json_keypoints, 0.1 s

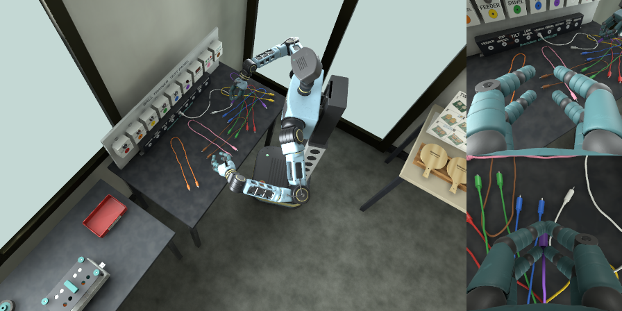R 432 -150 90, 30 57 -76, 88 -47 0, 0, tips 19 -3 131, 19 6 132, -19 6 130, -19 -9 131. L 402 359 254, 58 -69 -42, -76 -64 0, 22, tips 19 19 131, 19 -19 131, -19 -19 131, -19 19 131. Base. Camera 211 1068 1731, 7 -45 -89, -98 -21 3
{"right": {"points": [395.3, -219.3, 181.7, 422.8, -145.6, 90.4, 440.5, -155.0, 90.4], "thumb": [18.6, -3.4, 131.3], "index": [18.6, 6.0, 132.3], "middle": [-18.6, 6.4, 130.5], "ring": [-18.6, -9.5, 130.6]}, "left": {"points": [332.1, 441.6, 305.2, 386.4, 345.1, 254.5, 418.2, 371.9, 254.5], "thumb": [18.6, 19.2, 131.0], "index": [18.6, -18.6, 131.2], "middle": [-18.6, -18.7, 131.2], "ring": [-18.6, 18.8, 131.2]}, "base": [0.0, 0.0, 0.000]}

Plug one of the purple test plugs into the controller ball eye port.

{"right": {"points": [400.6, -208.2, 181.9, 445.3, -141.6, 92.0, 460.4, -154.7, 92.1], "thumb": [18.6, 19.9, 116.8], "index": [18.6, -29.4, 106.6], "middle": [-18.6, -25.3, 108.8], "ring": [-18.6, 22.6, 109.8]}, "left": {"points": [332.3, 441.5, 305.3, 386.4, 344.8, 254.7, 418.3, 371.7, 254.7], "index": [18.6, -18.8, 131.3], "middle": [-18.6, -18.8, 131.3], "ring": [-18.6, 18.9, 131.3]}, "base": [0.0, 0.1, 0.000]}
